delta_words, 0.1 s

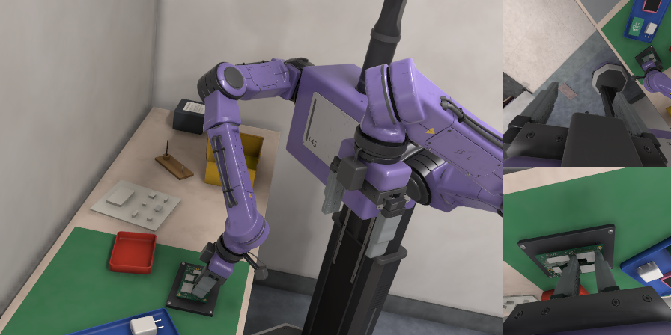R 20 878 910, -37 93 5, -12 1 -99, 27. L 218 443 617, 0 100 0, -50 0 87, 94. Base. Camera 918, 8 51 86, 99 -15 0

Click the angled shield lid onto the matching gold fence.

R left 1 tipaway 0 open 15 L left 1 B500500500
